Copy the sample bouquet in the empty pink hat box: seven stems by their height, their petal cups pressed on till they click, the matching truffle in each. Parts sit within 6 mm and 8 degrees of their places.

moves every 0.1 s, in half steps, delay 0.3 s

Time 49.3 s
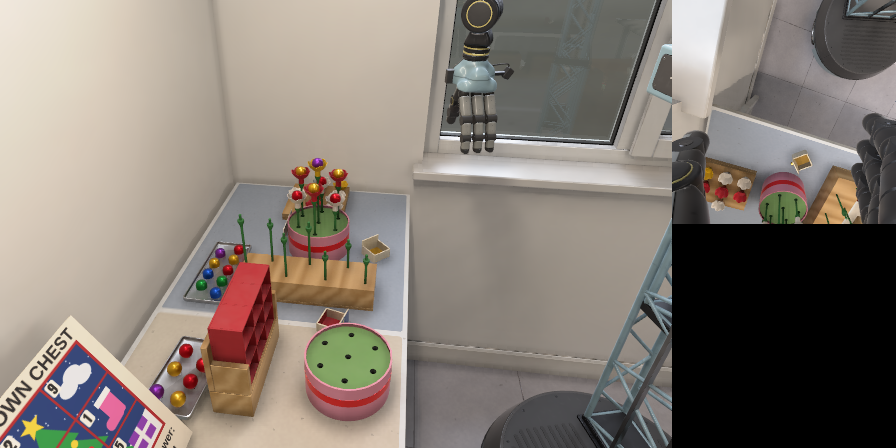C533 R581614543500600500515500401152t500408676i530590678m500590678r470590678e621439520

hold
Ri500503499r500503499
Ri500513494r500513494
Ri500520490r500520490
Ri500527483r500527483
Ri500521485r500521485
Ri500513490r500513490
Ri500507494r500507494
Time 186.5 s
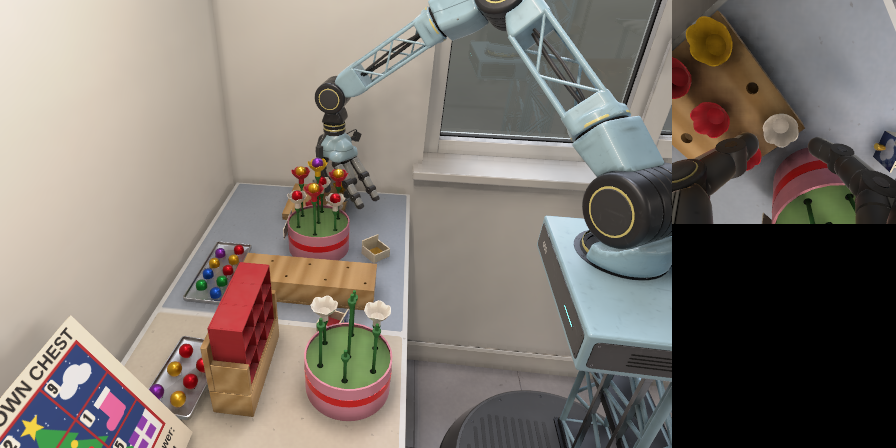C533 R501669561502600497570496428052t500461676i530624657m500536678r470624657e591536531

R496552500
R498544500
R500524500
R500508500
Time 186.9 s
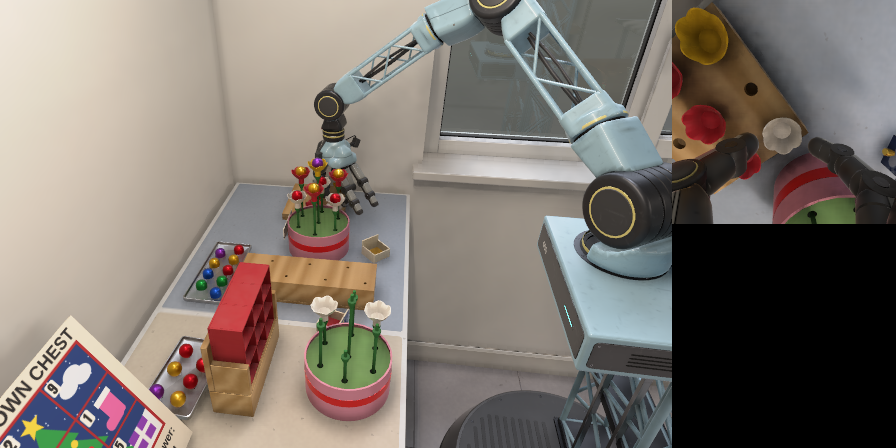C533 R500675561503600497570496428052t500461676i530624657m500536678r470624657e590538532

hold
hold
Rt500503500m500498500
Rt500506500m500495500
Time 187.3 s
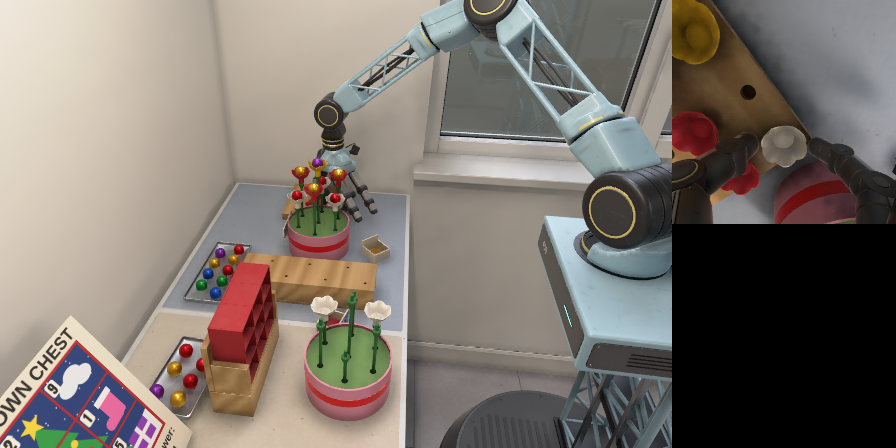C533 R500679561502600497569496428052t500461676i530624657m500536678r470624657e588541534

Rm500495500
Rt500502500m500499500
Rt500503499i500497502m500495499r500499501
Ri500493506r500496503
R500496500t500504499i500493506m500494499r500495505
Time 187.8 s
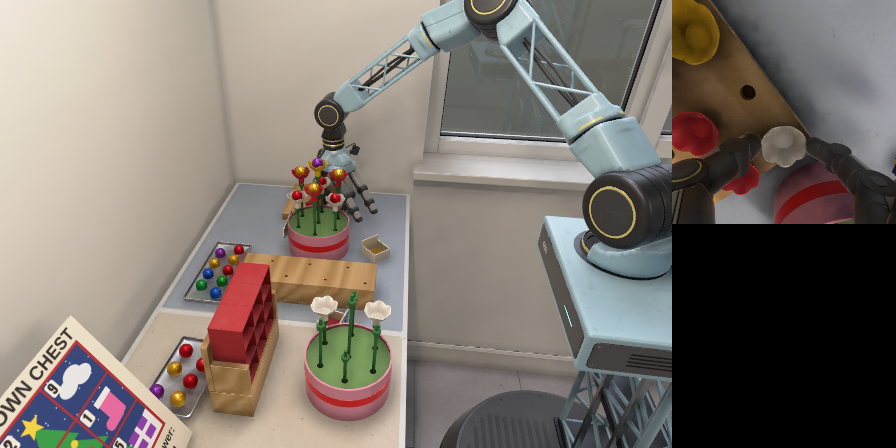C533 R500679561502600497569496428046t500465676i530624657m500534678r470624657e588541534

R500474500i500494505r500495504
R500446498i500493505r500493505
R506410496r500494505
R514388492i500496503r500494504
R530378483500498500500e555430467
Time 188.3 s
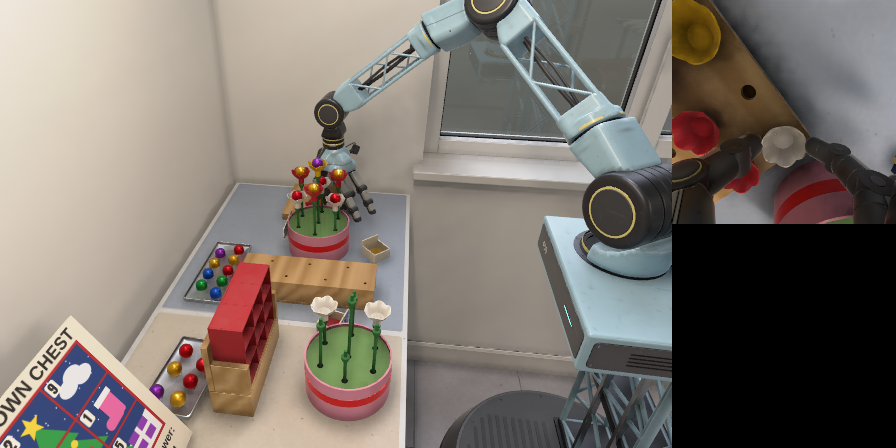C533 R500677561502600497570496428044t500465676i530617663m500533678r470619662e588540533

R545380469498494500500e565424459
R561394451498488498500e569420449
R569410433498484498500
R572430413498480498500
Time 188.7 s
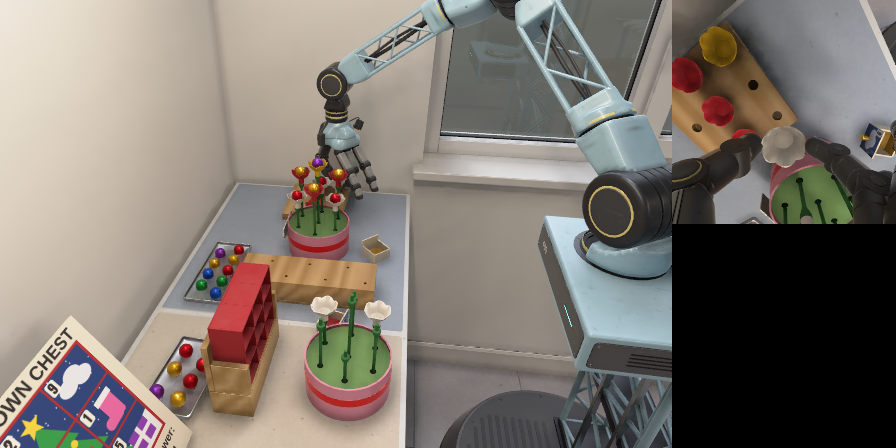C533 R503656559502600498570497429044t500465676i530612667m500533678r470611667e596528527

R570446399498480500500
R562462385498478498500
R552470377498478498500
R542478373498480498500
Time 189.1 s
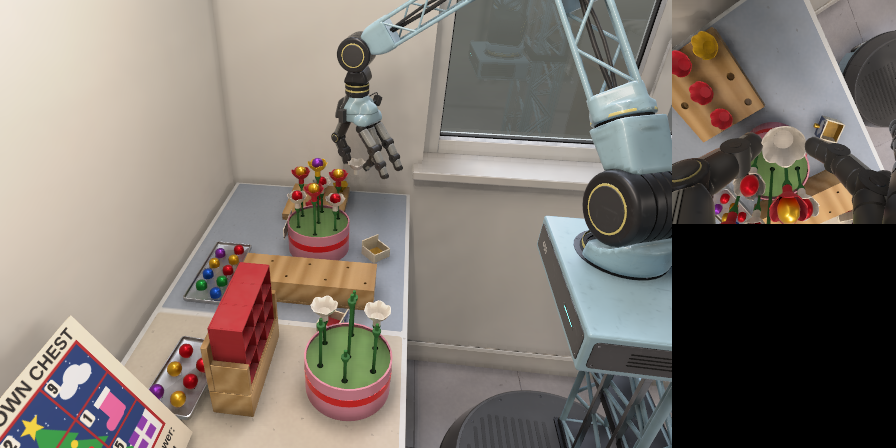C533 R517637546502600498577497436044t500465676i530611667m500533678r470611667e611510514

R532480369498482498500
R522482364496482498500
R512482364496482500500
R506482366496482500500
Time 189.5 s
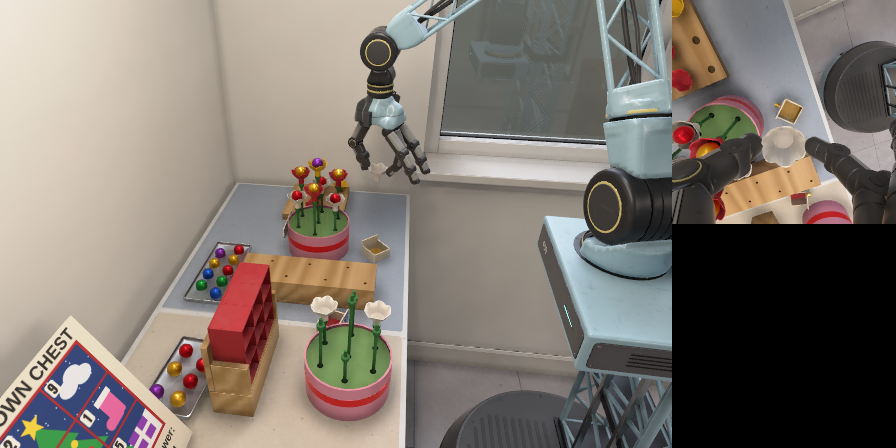C533 R528630521502600499586498449044t500465676i530611667m500533678r470611667e620497496

R500482364498484498500
R490482364498486498500
R484482364498486500500e495486448
R480478366496486500500
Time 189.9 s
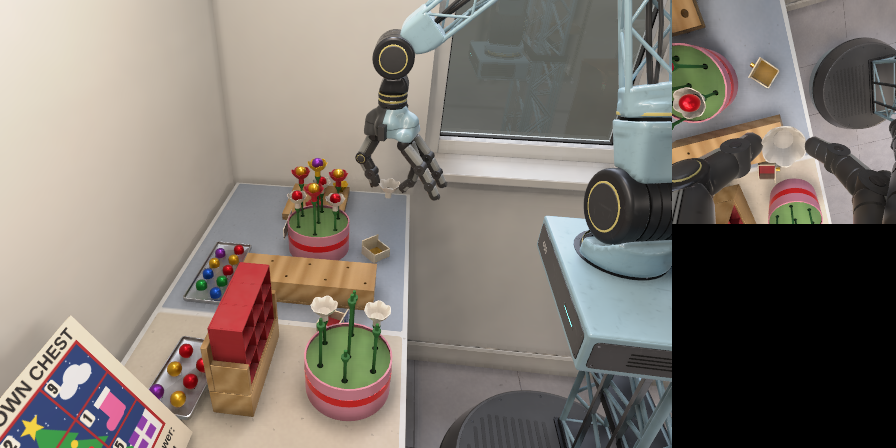C533 R532626493503600499592497460044t500465676i530611667m500533678r470611667e622489478

R476478368496486500500
R470478367496486500500
R468478369498486500500e468510523
R464480373498488500500e449524569
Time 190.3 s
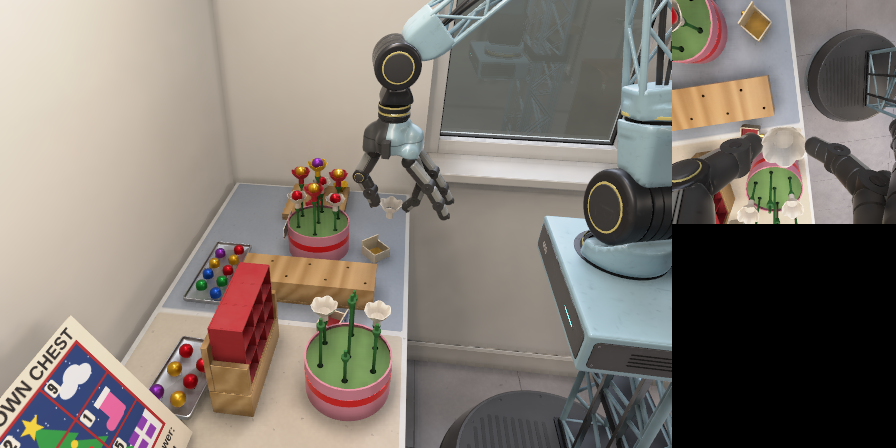C533 R529622465503600500595497469044t500465676i530611667m500533678r470611667e621485465

R462480381498490500500e428538593
R460484387496490500500e412548590
R460488393498490500500e399554576
R462494399498492500500e389560562
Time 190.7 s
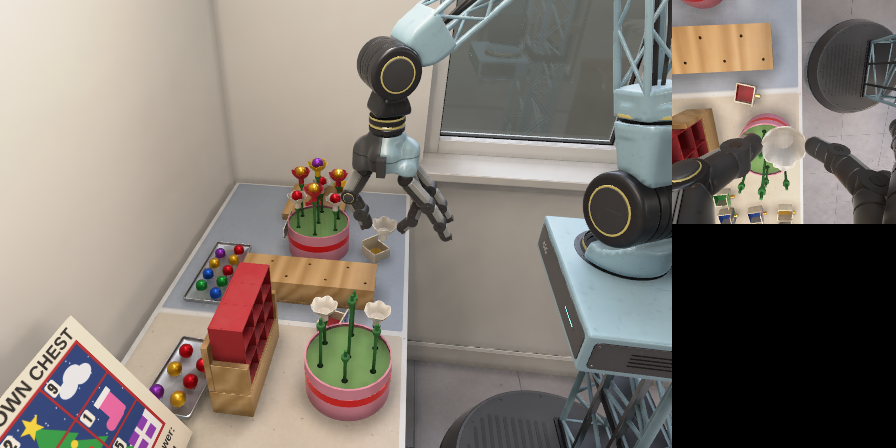C533 R523617438503600500598497479044t500465676i530611667m500533678r470611667e615487468

R462504407498494500500e385564548
R464512413498494502500e396558520
R465530421498494502500e410542488
R471556433e419536471
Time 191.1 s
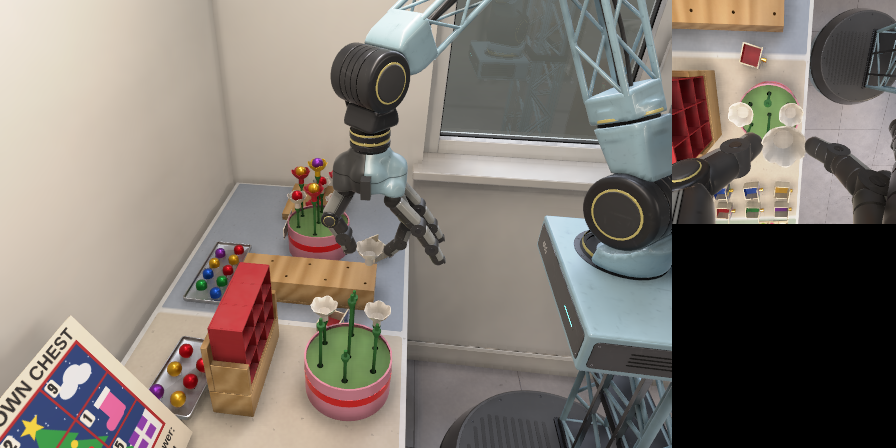C533 R515615416504600500599496485044t500465676i530611667m500533678r470611667e594498483

R479572454
R488568478
R498546494
R502520500500502502500
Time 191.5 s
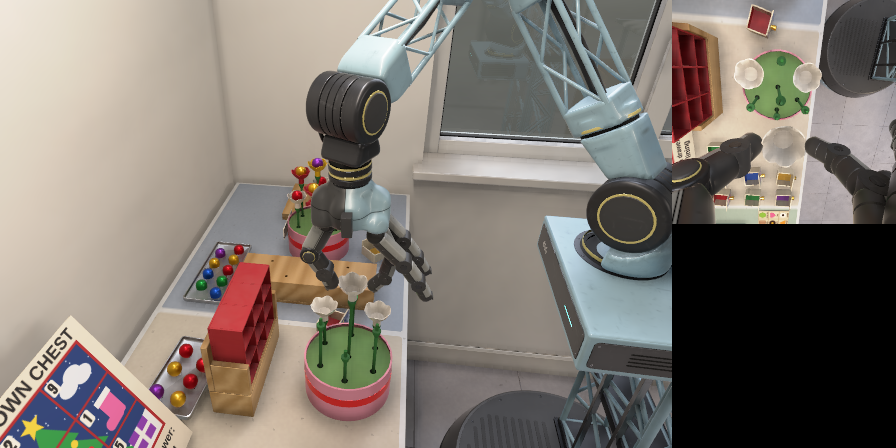C533 R508621399504600500599496488044t500465676i530611667m500533678r470611667e573508483

R500504502
R500500502500500500500
R500500502
hold
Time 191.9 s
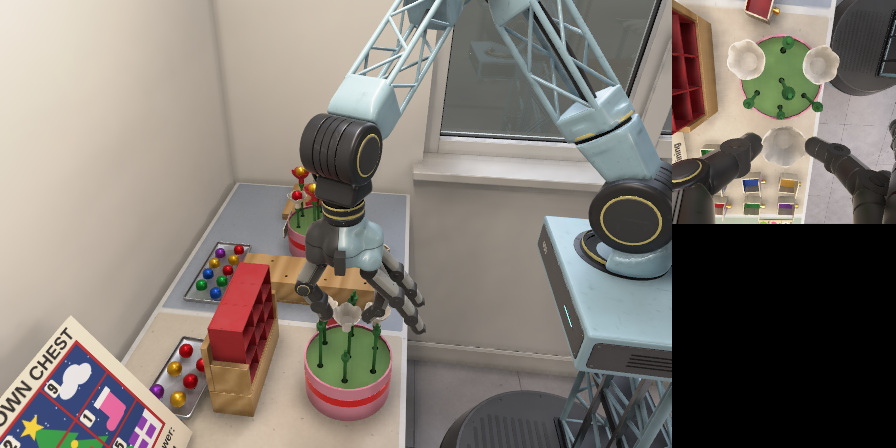C533 R507631396504600499599496488044t500465676i530611667m500533678r470611667e566512480

hold
R500520500
R498540502
R498548502
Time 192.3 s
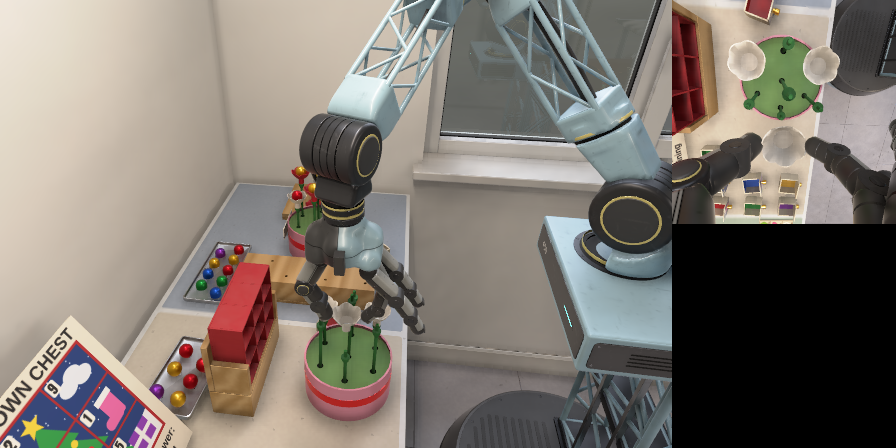C533 R507631396504600499599496488044t500465676i530611667m500533678r470611667e567512480

R500540500
R502532500
R500528500
R500524500
